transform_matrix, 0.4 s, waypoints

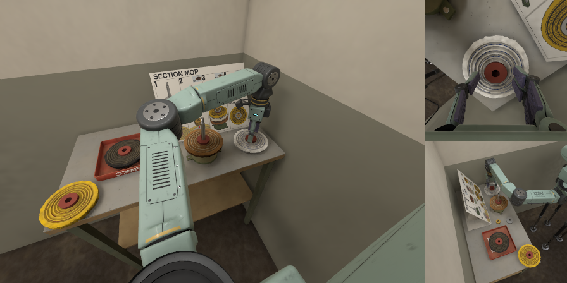R 621 -419 878, 0 0 -100, 68 -73 0, 66. Camera 230 -37 1315, 66 -32 -68, -44 -90 0
matrix: 0.730 0.684 0.003 0.621 0.684 -0.730 -0.001 -0.419 0.002 0.003 -1.000 0.878; gripper: 0.066

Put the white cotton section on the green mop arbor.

matrix: 0.730 0.684 0.002 0.621 0.684 -0.730 -0.002 -0.418 0.000 0.002 -1.000 0.861
